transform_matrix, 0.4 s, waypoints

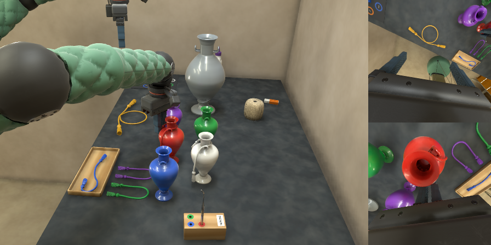R 794 118 900, 0 0 -100, -78 -63 0, 9. L 689 373 1118, 0 0 -100, 0 -100 0, 110. Camera 709 -788 1448, 15 85 -50, 99 -16 3
right matrix: 0.626 -0.779 0.000 0.794 -0.779 -0.626 -0.003 0.118 0.002 0.002 -1.000 0.900; gripper: 0.009
left matrix: 1.000 0.001 -0.002 0.689 0.001 -1.000 -0.001 0.373 -0.002 0.001 -1.000 1.118; gripper: 0.110

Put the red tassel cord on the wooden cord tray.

right matrix: 0.626 -0.780 0.000 0.826 -0.780 -0.626 -0.003 0.110 0.002 0.002 -1.000 0.962; gripper: 0.001
left matrix: 1.000 0.001 -0.001 0.689 0.001 -1.000 0.000 0.373 -0.001 0.000 -1.000 1.118
